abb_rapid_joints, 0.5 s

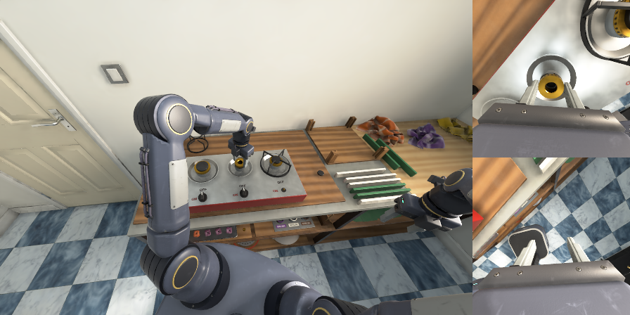R joints -8 12 -37 101 -12 61 -13, 384 -409 1024, 0 0 -100, -17 -99 0, 64. L joints -12 37 -4 89 -21 59 -3, 513 166 968, 0 0 -100, -39 -92 0, 51. Torso joints 535. Base. Head 19 48. Camera 47 25 1546, 63 22 -75, 33 -95 0
T_ROB_R: MoveAbsJ [-8.1,11.8,-36.6,100.6,-12.1,60.9,-12.7], vmax, fine, tool0;
T_ROB_R: g_MoveTo 63.9;
T_ROB_L: MoveAbsJ [-11.6,37.0,-4.1,88.9,-20.6,58.7,-3.1], vmax, fine, tool0;
T_ROB_L: g_MoveTo 51.1;
Set_torso [534.6];
Set_base [0.0,0.0,0.0];
Set_head [19.0,48.4];

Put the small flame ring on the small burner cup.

T_ROB_L: MoveAbsJ [-11.4,37.6,-4.2,89.4,-20.8,57.6,-3.0], vmax, fine, tool0;
T_ROB_L: g_MoveTo 41.3;
Set_head [18.9,48.4];
